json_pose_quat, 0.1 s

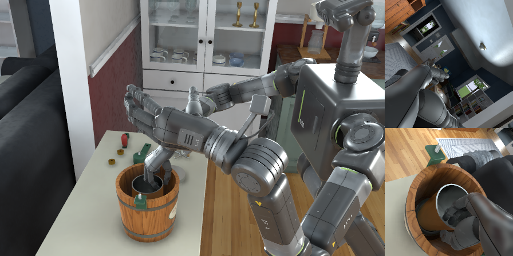R 507 -80 166, -14 -4 -99, 95 28 -15, 16, tips 15 31 124, 23 63 125, 7 62 125, -10 40 66, -21 39 60. L 504 303 679, 25 -96 16, -96 -27 -11, 96, tips 15 12 123, 21 -106 124, 4 -106 125, -13 -107 122, -28 -104 102. Base. Camera 517 924 964, -9 -86 -50, -100 9 4
{"right": {"position": [0.507, -0.080, 0.166], "rotation": [0.044, -0.595, -0.800, 0.060], "gripper": 0.016, "thumb": [0.015, 0.031, 0.124], "index": [0.023, 0.063, 0.125], "middle": [0.007, 0.062, 0.125], "ring": [-0.010, 0.040, 0.066], "little": [-0.021, 0.039, 0.060]}, "left": {"position": [0.504, 0.303, 0.679], "rotation": [0.432, 0.491, -0.423, 0.627], "gripper": 0.096, "thumb": [0.015, 0.012, 0.123], "index": [0.021, -0.106, 0.124], "middle": [0.004, -0.106, 0.125], "ring": [-0.013, -0.107, 0.122], "little": [-0.028, -0.104, 0.102]}, "base": [0.000, 0.000, 0.000]}

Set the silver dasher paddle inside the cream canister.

{"right": {"position": [0.508, -0.080, 0.174], "thumb": [0.014, 0.031, 0.124], "ring": [-0.010, 0.041, 0.066]}, "left": {"rotation": [0.432, 0.491, -0.424, 0.627]}}
